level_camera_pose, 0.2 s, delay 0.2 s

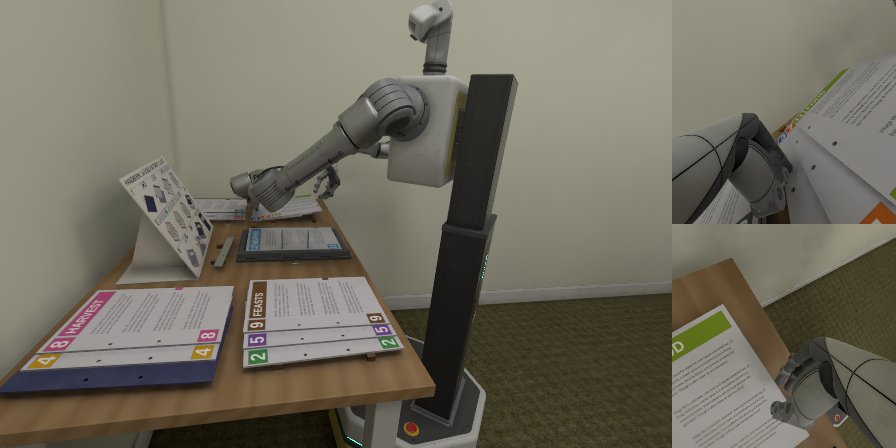R -57 334 1447, -56 72 -42, 63 69 35, 23, tips 15 31 134, 25 70 135, 6 70 135, -11 44 71. L -329 410 1408, -2 91 40, 4 41 -91, 0, tips 22 -47 87, 18 -54 135, 6 -47 80, -11 -43 72. Base. Camera 1180, 2 31 95, 100 -6 0
R486584612444572458563569535023t500500500i500500500m500500500r500500500 L418602602498591540504541409000t500500500i500500500m500500500r500500500 B500500500

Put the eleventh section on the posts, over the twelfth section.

R486593612444572459563570535023t500501500m500501500r500500499 L418604602498592540504540408000t500500499i500499501m500501501
